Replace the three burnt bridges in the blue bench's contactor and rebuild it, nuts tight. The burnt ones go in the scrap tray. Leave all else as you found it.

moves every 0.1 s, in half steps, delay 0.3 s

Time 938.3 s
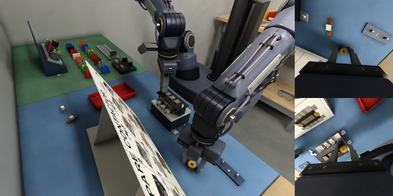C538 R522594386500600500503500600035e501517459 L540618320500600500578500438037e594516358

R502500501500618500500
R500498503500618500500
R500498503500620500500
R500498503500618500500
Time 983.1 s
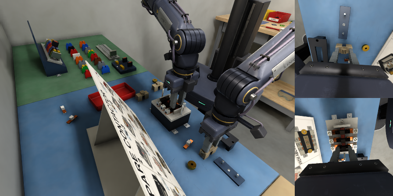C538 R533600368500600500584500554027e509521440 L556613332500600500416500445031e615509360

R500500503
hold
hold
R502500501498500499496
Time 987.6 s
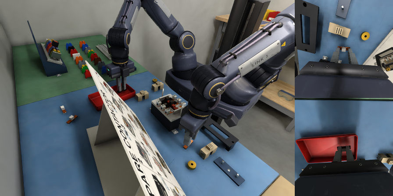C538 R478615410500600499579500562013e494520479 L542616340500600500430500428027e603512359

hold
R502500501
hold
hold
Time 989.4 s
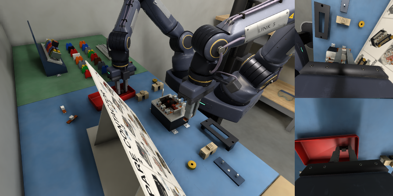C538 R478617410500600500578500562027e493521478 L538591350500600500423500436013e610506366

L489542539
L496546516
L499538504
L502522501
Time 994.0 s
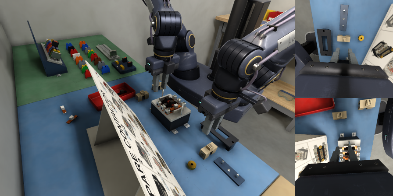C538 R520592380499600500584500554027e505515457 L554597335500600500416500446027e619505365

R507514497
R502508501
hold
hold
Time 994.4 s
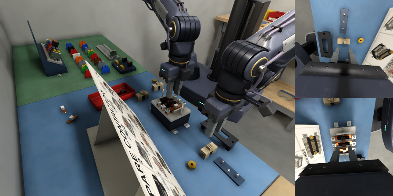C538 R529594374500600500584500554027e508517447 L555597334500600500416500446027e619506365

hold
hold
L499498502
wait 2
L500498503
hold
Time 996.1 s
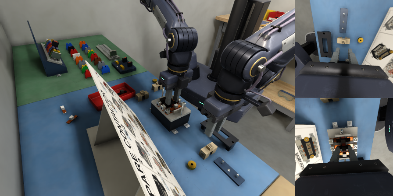C538 R529601374500600500584500554027e507519445 L554597335500600500416500446027e619506365

hold
hold
hold
R500498503500500500496
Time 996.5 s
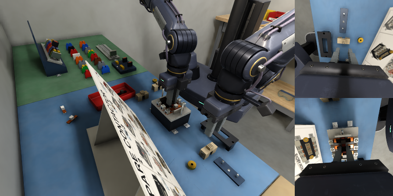C538 R529602374500600500584500554013e507519445 L554597335500600500416500446027e619506365

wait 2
R502486501
R500470503
R496448505
R490434510500498500500
R467444525500496500500
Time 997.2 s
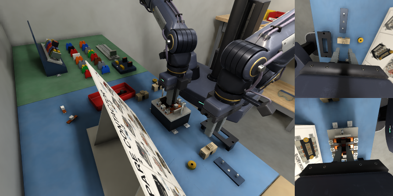C538 R529601374500600500584500554013e507519445 L554597334500600500416500446027e619506365

R438466544500496500500
R415492560500494500500e472496563
R406512565502492501500
R404530569502492501500
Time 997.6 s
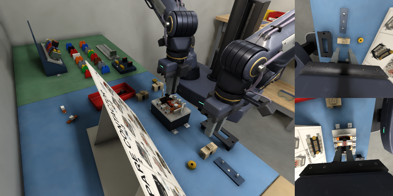C538 R526589376500600500584500555013e508515451 L554597334500600500416500446027e619506365

R405542567500494500500
R402548567500494500500
R406546565
R423546555
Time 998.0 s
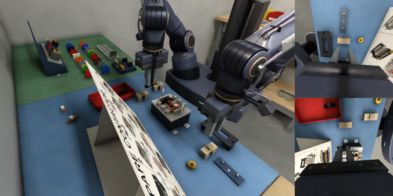C538 R506591389500600500581500559013e502514465 L554597335500600500416500446027e619506365

R442544542
R468534524
R489522509
hold
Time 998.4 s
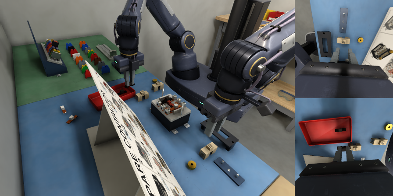C538 R486602402500600500579499561013e498516475 L554597335500600500416500446027e619506365

R503500500
hold
hold
R502514501
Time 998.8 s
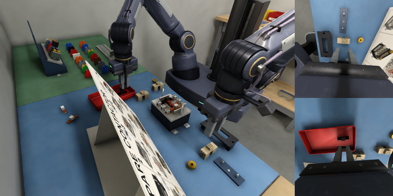C538 R481607405500600501579500561013e496518476 L554597335500600500416500446027e619506365

R502532501
R500538500500498500500e480518493
R502534501
R500524503
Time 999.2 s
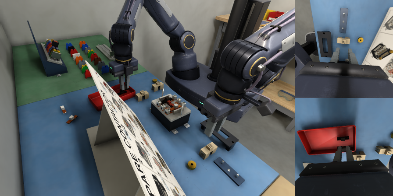C538 R482610405500600500579500561013e496518476 L554597335500600500416500446027e619506365

R502514501
R502506501
R502502501499500502514
hold
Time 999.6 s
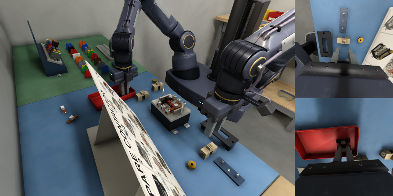C538 R481617405500600501578500562013e493522474 L554597335500600500416500446027e619505365

R502500501500500500500
hold
hold
hold
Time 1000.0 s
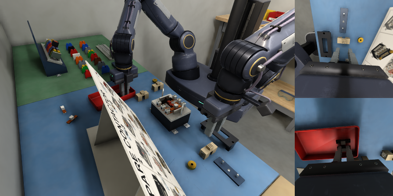C538 R482617405500600500578500562020e492522474 L554597335500600500416500446027e619505365

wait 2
R500478503
R499460502500502500500
R490452500498508499500
R475460497498518499497
R443474486495542496500
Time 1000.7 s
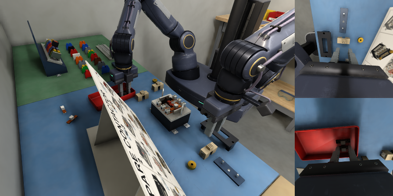C538 R482616405500600500578500562027e493521474 L554597335500600500416500446027e619505365

R415492471492564497500
R401500453490576497500
R402500437488582499500
R409498424487584501500
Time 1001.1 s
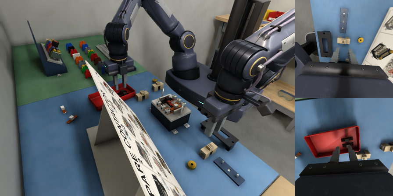C538 R475608404501600498588500548027e494520475 L554597335500600500416500446027e619505365

R415498416488580503500e479552426
R421498408489564505500
R429500404492544504500
R444498413496522502500
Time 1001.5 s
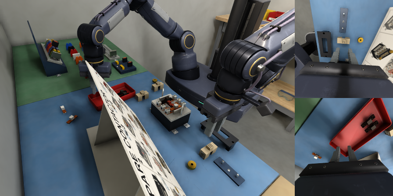C538 R454608391500599490599499490024e489528464 L554597335500600500416500446027e619505365

R461500435
R481502464500500503500
R495502486
hold
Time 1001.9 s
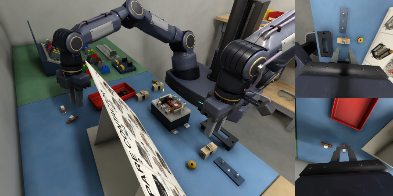C538 R438608371494599486590499456024e487543444 L554597335500600500416500446027e619505365

R502500501
hold
hold
hold
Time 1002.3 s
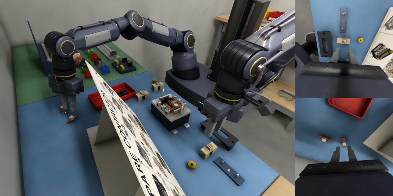C538 R435608366493599487590500456024e488550436 L554597335500600500416500446027e619505365

hold
hold
R503498502
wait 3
R503516502500502500500
R503532502500504500500
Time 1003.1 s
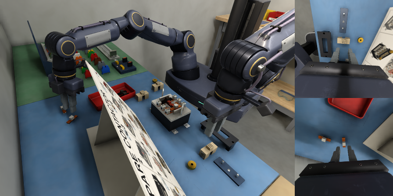C538 R436608366493599486590500456024e488550436 L554597335500600500416500446027e619505365

R502538501
R498534499
R498524499
R500514500499500502485
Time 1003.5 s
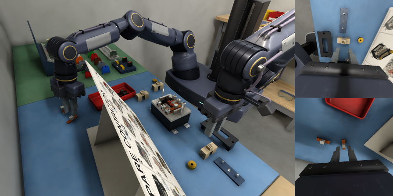C538 R436613366493599487589500455024e488550437 L554597335500600500416500446027e619505365

R502506501
R502502501
R502500501
hold
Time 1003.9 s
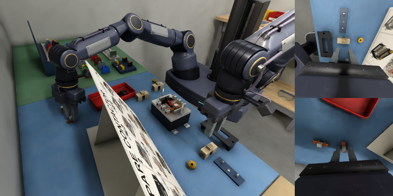C538 R435618366492599486589501455024e487552436 L554597335500600500416500446027e619505365

hold
R502500501498500499497
hold
R503500502500500500500
hold
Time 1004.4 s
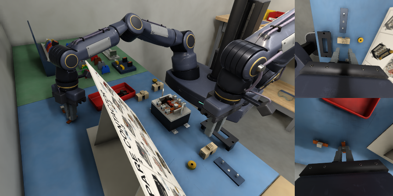C538 R435618366492599486589501455011e487552436 L554597335500600500416500446027e619505365

hold
R502488501
R502474501
R504454505
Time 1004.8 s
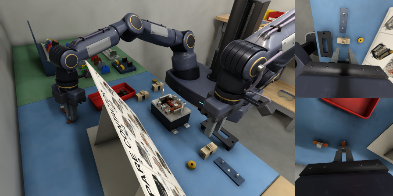C538 R435618366493599486589500455011e487552437 L554597335500600500416500446027e619505365

R507440507
R510430510
R512430511
R512430514
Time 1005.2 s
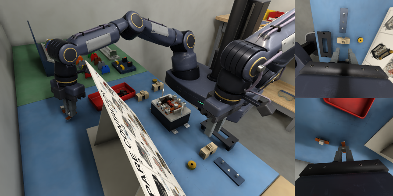C538 R436611366493599486589500455011e487550437 L554597335500600500416500446027e619505365

R514430515
R517430514500502500500
R522432518500506500500
R533440533500514500500
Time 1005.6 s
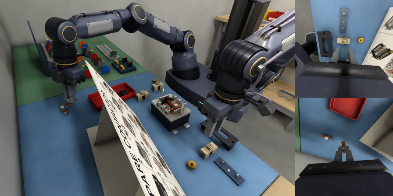C538 R438597368493599486589500455011e490543439 L554597335500600500416500446027e619505365

R548450550500522500500e514432567
R564470566500526500500
R575492574500526500500
R582516581501526498500
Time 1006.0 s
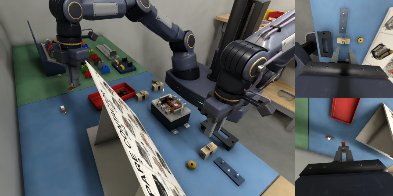C538 R444583374491599487585500448011e493533444 L554597334500600500416500446027e619505365

R588534586501526498500
R588544586500526497500
R591546586500526497500
R591546586501526498500
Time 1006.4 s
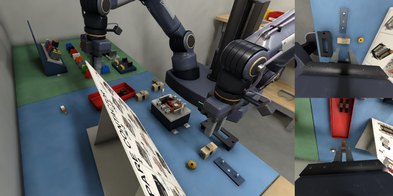C538 R460583390489599489573501432011e500517464 L554597335500600500416500446027e619506365

R588546583501524498500
R587548585501516498500
R588548586
R578544573
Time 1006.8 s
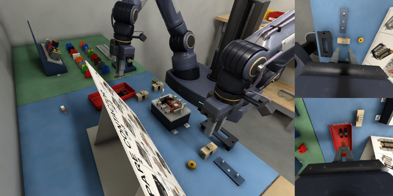C538 R479593408487599490558500419011e512507480 L554597335500600500416500446027e619506365

R561544559
R539536535
R517524514
R505512504
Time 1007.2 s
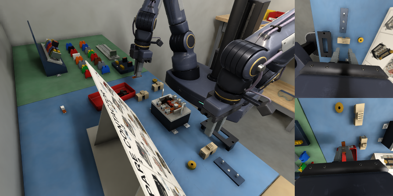C538 R496603425487599491554500416011e523502491 L554597335500600500416500446027e619506365

hold
hold
hold
hold
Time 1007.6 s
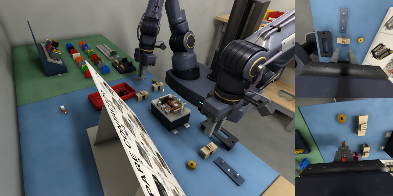C538 R499608428487599491554500416011e524502492 L554597335500600500416500446027e619506365

hold
R500500500
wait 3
R502514501
R502530501
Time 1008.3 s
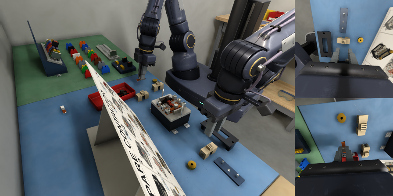C538 R499608427487599491554500416011e523502492 L554597335500600500416500446027e619506365

R502538501500502500500
R500536503
R500524503
R502514501
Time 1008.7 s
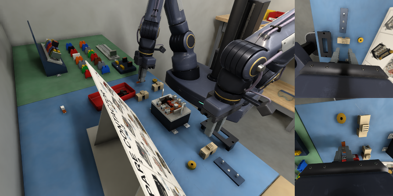C538 R499613427487599491554500416011e521502490 L554597335500600500416500446027e619506365

R502508501
R502504501499500502514
hold
hold
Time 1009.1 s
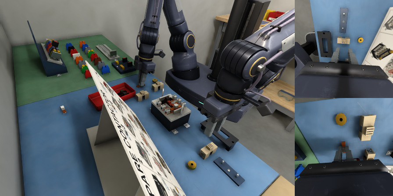C538 R499618427487599492554500416011e518504486 L554597335500600500416500446027e619506365

hold
hold
hold
hold
hold
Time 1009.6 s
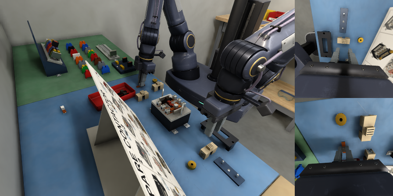C538 R499618427487599491554500416011e518504486 L554597335500600500416500446027e619506365

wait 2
R502478501
R502458501500496500500
R502452501501480498500
R500458500504458498503
